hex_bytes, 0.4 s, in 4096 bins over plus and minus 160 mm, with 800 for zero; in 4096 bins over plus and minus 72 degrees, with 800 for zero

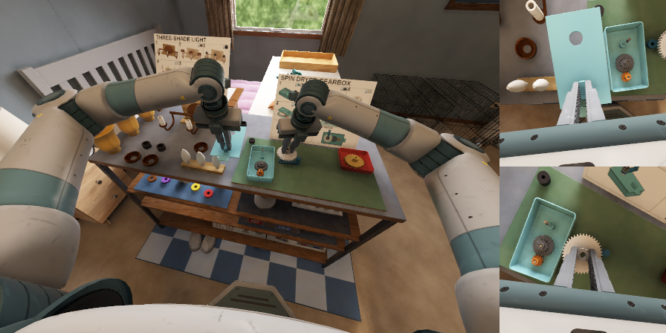R 151 454 491, -3 96 29, 99 0 11, 22. L -85 404 458, 3 97 25, 99 0 -13, 11. Base. Camera 561, 0 75 66, 100 0 0

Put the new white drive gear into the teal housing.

A045028BA8467FF738FFF8007F7801800800800FFF800800800
